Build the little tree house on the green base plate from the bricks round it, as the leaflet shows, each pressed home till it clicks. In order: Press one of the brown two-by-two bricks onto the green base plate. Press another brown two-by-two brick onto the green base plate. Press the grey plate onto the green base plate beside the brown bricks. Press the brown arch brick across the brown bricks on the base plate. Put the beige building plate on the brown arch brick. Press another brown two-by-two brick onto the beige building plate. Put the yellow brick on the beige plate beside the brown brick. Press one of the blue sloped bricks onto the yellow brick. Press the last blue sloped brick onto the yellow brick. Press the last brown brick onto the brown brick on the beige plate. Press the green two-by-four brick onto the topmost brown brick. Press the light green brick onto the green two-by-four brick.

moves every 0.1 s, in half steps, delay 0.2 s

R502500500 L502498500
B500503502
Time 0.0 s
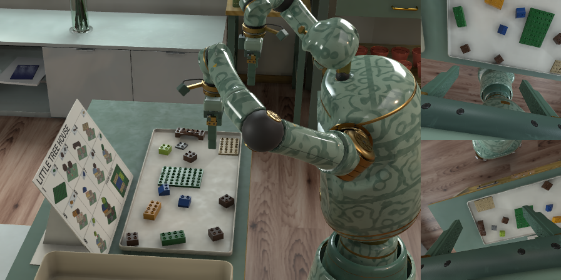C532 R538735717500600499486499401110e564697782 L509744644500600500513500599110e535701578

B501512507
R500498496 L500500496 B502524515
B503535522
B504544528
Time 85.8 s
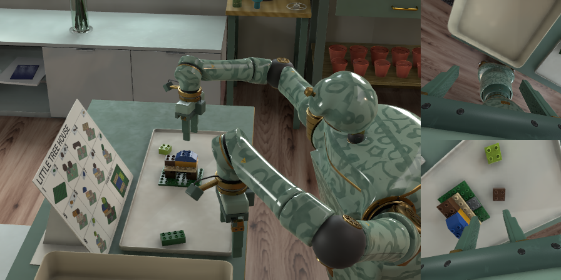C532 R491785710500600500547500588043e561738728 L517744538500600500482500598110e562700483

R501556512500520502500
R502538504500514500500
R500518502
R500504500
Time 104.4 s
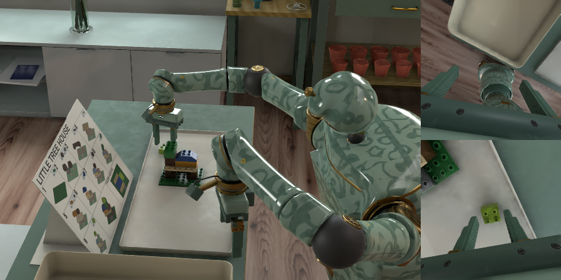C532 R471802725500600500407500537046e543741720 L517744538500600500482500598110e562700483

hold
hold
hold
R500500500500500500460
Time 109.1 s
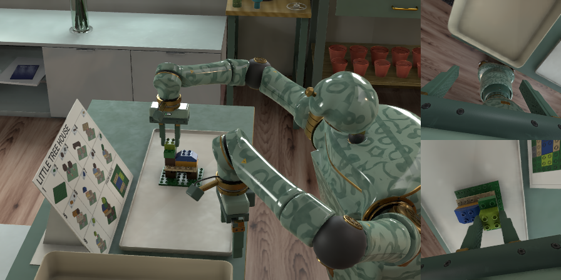C532 R477779689500600501401500511030e542734719 L517744538500600500482500598110e562701483

R504494498
hold
hold
hold
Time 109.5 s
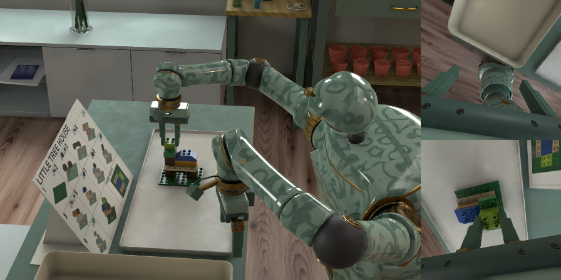C532 R477778689500600500401500511030e542734719 L517744538500600500482500598110e562700483

R500500500
R500504500500500500516
hold
hold
R502498500
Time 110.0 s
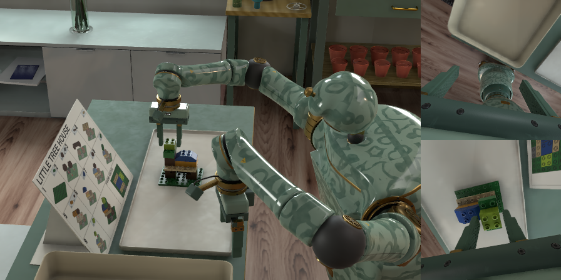C532 R477779689500600500401500511046e542734719 L517744538500600500482500598110e562700483

R502494500
R502476500
R504456498
R517438494
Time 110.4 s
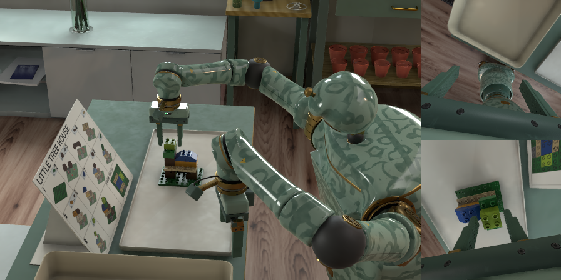C532 R477777689500600500401500511046e542733719 L517744538500600500482500598110e562700483

R533430490500500500540
R552438484502500500540
R565454482500500500540
R560472483500500500530
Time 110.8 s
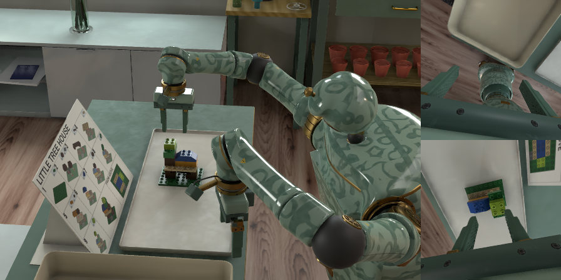C532 R482764687499600500401499511065e543730720 L517744538500600500482500598110e562700483

R548486486500500498500
R527494491
hold
hold
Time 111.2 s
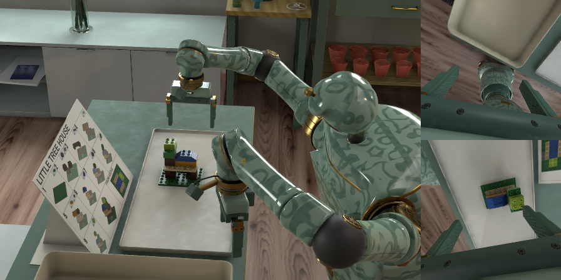C532 R493759684499600501401499511110e549729723 L517744538500600500482500598110e562700483

hold
hold
hold
hold
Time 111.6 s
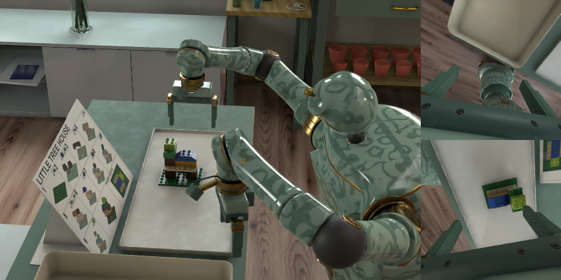C532 R493759684500600501401500511110e549729723 L517744538500600500482500598110e562700483

hold
hold
hold
hold
